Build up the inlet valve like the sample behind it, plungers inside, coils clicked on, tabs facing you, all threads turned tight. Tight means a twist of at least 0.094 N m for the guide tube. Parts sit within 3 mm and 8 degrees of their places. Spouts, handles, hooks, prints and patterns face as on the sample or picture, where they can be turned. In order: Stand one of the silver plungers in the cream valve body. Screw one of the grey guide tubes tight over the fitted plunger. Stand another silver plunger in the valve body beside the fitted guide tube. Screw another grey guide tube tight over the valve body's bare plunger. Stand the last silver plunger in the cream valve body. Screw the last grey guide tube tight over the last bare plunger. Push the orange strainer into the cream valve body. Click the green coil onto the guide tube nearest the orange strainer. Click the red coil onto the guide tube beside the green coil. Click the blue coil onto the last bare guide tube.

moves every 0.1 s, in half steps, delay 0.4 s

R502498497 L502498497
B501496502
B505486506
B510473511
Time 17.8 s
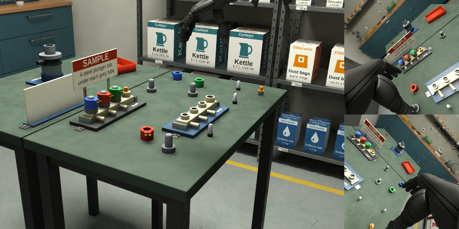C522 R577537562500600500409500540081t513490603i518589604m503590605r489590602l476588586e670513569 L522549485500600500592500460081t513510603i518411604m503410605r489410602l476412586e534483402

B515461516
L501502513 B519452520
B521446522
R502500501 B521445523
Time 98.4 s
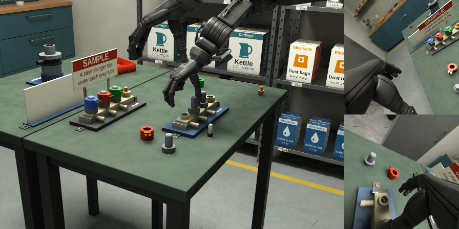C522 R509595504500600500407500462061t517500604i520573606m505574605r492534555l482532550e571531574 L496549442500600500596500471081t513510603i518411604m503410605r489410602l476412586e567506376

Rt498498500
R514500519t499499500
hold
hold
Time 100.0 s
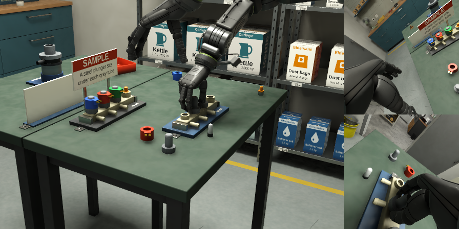C522 R518601511500600500427500432027t513518605i520559606m505558606r492534555l482532550e576529583 L496549442500600500596500471081t513510603i518411604m503410605r489410602l476412586e567505376

R504498501500560500500t503527490i498483495m500486495r500500498l500500498e503530495
R503498499500586500500r500500498
R502498501499600502500r500500498l500500498
R502498501501604503500e490548464
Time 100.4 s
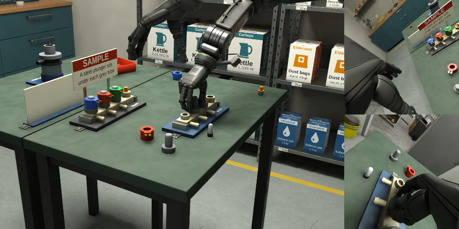C522 R518602511500600500426500432025t513520604i520559605m505558604r492534553l483533548e577530583 L496549442500600500596500471081t513510603i518411604m503410605r489410602l476412586e567505376

R502498501501606503500t506528490r500500498l500501498
R502498501501606503500e468510440
R503498502500600500500e459488431
R502498504502574501500t513528490i497487496m498484494r500501498l500501498
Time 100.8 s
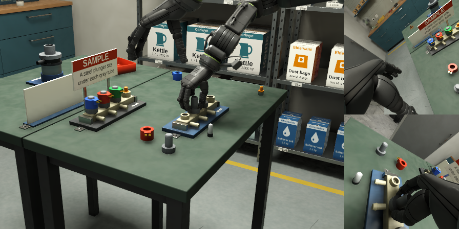C522 R519602511501600500405501469025t510521604i521558605m506558605r492534551l482533546e577537581 L496549442500600500596500471081t513510603i518411604m503410605r489410602l476412586e567505376

R502498504502544501500t517528490i496487496
hold
Rt519528489m499484493r499501499
hold
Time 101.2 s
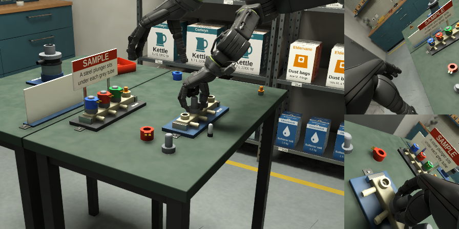C522 R519602510500600499403501523023t504521603i522556605m506559605r492534549l482534544e572537571 L496549442500600500596500471081t513510603i518411604m503410605r489410602l476412586e567506376

Rt520529488i496486495
R504498505t514522493i497489497m499487495
Rt505508499i499496499m499496499
Rt498500500i500501500m499500500
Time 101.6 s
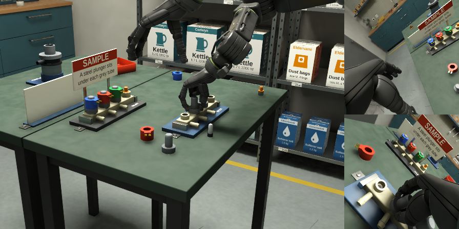C522 R518602510500600500406500535023t504521603i521556605m506558605r492535547l482535543e571537570 L496549442500600500596500471081t513510603i518411604m503410605r489410602l476412586e566506376

Rt498499500m500501500
Rt499499500i499502500m500502500
Rt500498500i499502500m500502500
Rt501494500i499505500m500505500r500500501l500500501
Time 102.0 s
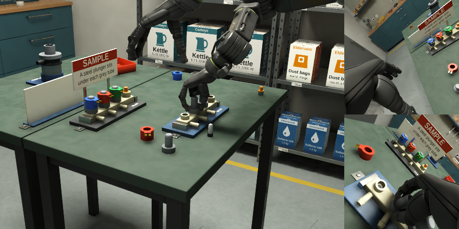C522 R518602510500600500406500535025t505520604i522556605m506560605r491535547l482535543e571537570 L496549442500600500596500471081t513510603i518411604m503410605r489410602l476412586e566506376

Rt504491500i499511500m500509500
Rt506493501i499509500m500507500r500499505l500498504
Rt506496501i499505500m500503500r500499503l500499503
Rr500499506l501498505
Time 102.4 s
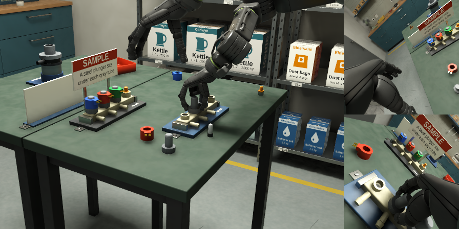C522 R519602511500600500407500536031t504517604i521560605m505562605r491535547l482535543e571537570 L496549442500600500596500471081t513510603i518411604m503410605r489410602l476412586e566506377

Rt503500500
R502496501r500500504l501499503e497490498
R502484501e494476501
R502468501r500500501l500500501e488452499
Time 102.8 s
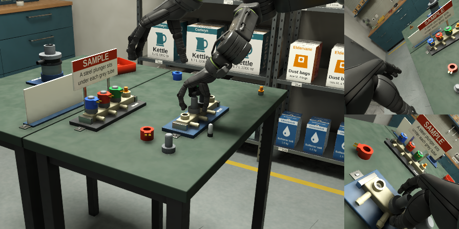C522 R519602511500600500407500536046t511510605i520568605m506568605r491534551l481533547e571537569 L496549442500600500596500471081t513510603i518411604m503410605r489410602l476412586e567506376

R502446501e484426499
R504426501e484404499
R504414501e485388494
R503412502e491386492
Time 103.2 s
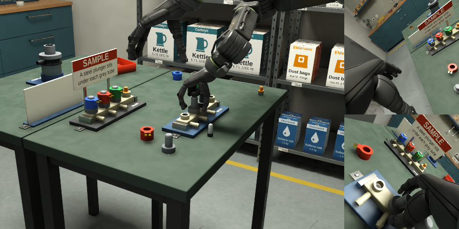C522 R518600511500600500407500536045t512511605i520568605m506568605r491534555l482532550e570534569 L496549442500600500596500471081t513510603i518411604m503410605r489410602l476412586e567505376

R503434502e496418492
Re499452494
hold
hold
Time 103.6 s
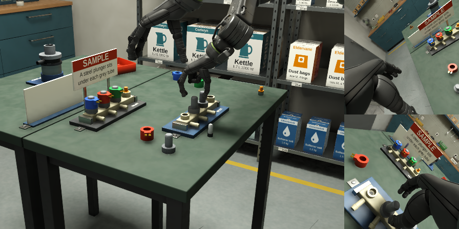C522 R519588511499600500406499535045t512511604i520568605m506568605r491534555l482532550e568518569 L496549442500600500596500471081t513510603i518411604m503410605r489410602l476412586e567506376

hold
hold
B499501500
B492506498
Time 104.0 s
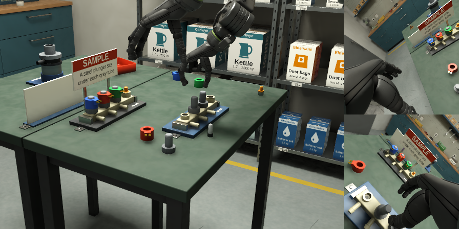C522 R519583511500600500407500536045t512511604i520568605m506568605r491534555l482532550e568512568 L496549442500600500596500471081t513510603i518411604m503410605r489410602l476412586e566505376

B481516494
B470525490
B466529489
B469526491
B480517495
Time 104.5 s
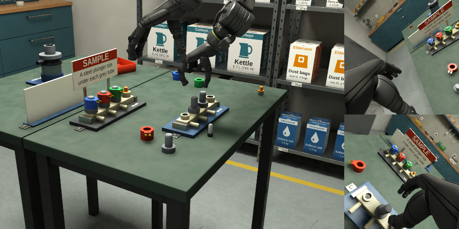C522 R519584510500600500407500536045t512511604i520568605m506568605r491534555l482532550e571512565 L496549441501600500596499471081t513510603i518411604m503410605r489410602l476412586e568506373

hold
hold
hold
hold
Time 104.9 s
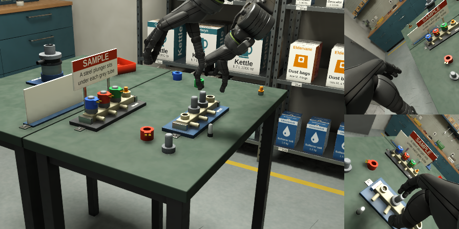C522 R531583496499600501408499538045t512511604i520568605m506568605r491534555l482532550e582512553 L507548428500600501595501468081t513510603i518411604m503410605r489410602l476412586e574505362

hold
hold
hold
hold
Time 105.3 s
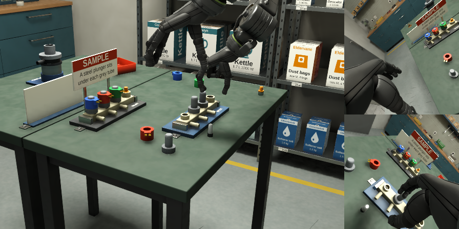C522 R529584499500600500408500539045t512511604i520568605m506568605r491534555l482532550e582512554 L504549432501600499595499468081t513510603i518411604m503410605r489410602l476412586e573505362

hold
hold
hold
R504496498
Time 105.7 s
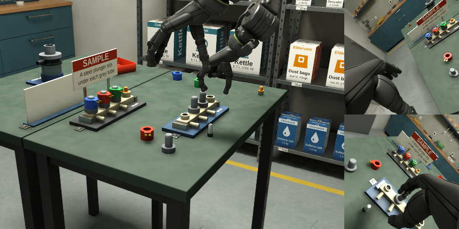C522 R531583497500600501408500538045t512511604i520568605m506568605r491534555l482532550e581512554 L506549429500600500595500468081t513510603i518411604m503410605r489410602l476412586e574505362

hold
R502500501t500502500i500498500m500498500
R501512496500490500500i500499500
R500528486500478500500t501512499i499494500m500494499r500500499l500501499
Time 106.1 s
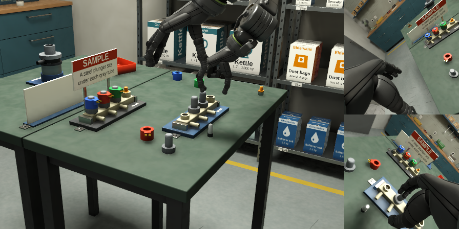C522 R530583498500600500408500539045t512511604i520568605m506568605r491534555l482532550e581512554 L506549430500600500595500468081t513510603i518411604m503410605r489410602l476412586e574506362

R498546474500466500500t500503500i500496500m500497500r500500501l501500500
R495558465499456502500t501509499i500494499m500495499r500500499
R494564462499450502500t500497500i500499500m500500501r500500501
R496562466499448502500i500501500m500501500
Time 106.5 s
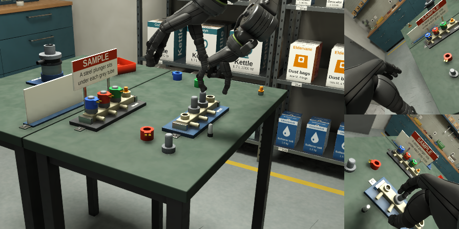C522 R530584497500600500407500536042t512512605i520567605m506566605r491534555l482532550e581513553 L505549430500600500595500468081t513510603i518411604m503410605r489410602l476412586e574505362

R498554474500452500500
R500542483500458500500i500501500e506540506
R501528491499470502500
hold
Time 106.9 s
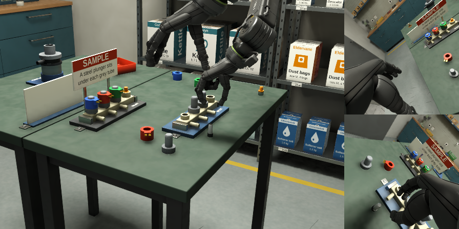C522 R529593492500600500401500514032t513518604i520562605m506562605r492534555l482533550e581519552 L506549430500600500595500468081t513510603i518411604m503410605r489410602l476412586e574505362

hold
hold
hold
R502516501498500499500t500502500i500498500m500498500
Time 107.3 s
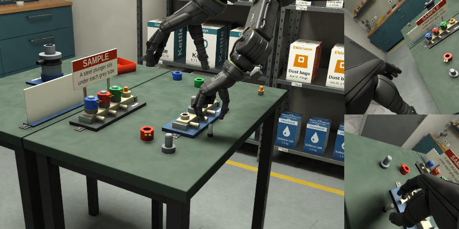C522 R529600489500600500400500493036t513515604i520564605m506564605r492534556l483532550e582524553 L505549430500600500595500468081t513510603i518411604m503410605r489410602l476412586e574505362

R502532501t500508500i500492500m500492500
R502536501t500512500i500488500m500488500
R502528501t500511500i500488500m500488500
Rt500509500i500494500m500495500
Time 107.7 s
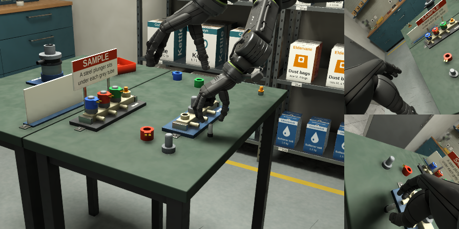C522 R529600489499600500400499491036t513515604i520564605m506564605r492534556l483532550e582524554 L506549430500600500595500468081t513510603i518411604m503410605r489410602l476412586e574505362

Rt500502500i500495500m500495500
Rt500503500
Rt500501499i500498499m500498499
Rt500507498i499496498m499497498r500500498l500500499
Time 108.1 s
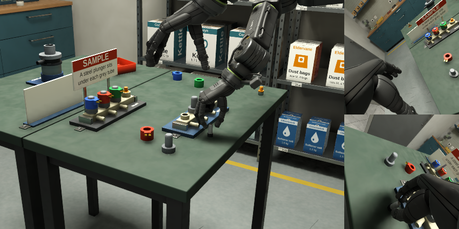C522 R529606489500600500400500491013t513526604i520552606m506552605r492534556l483532550e582528553 L505549430500600500595500468081t513510603i518411604m503410605r489410602l476412586e574505362

R502496501t501512496i499493497m499494497l500500498
R502482501500504500500t501514496i499493498m499493498r500500497
R499466504500506500500t501512496m500494498l501500498
R492454509500510500500r500500498l501500498
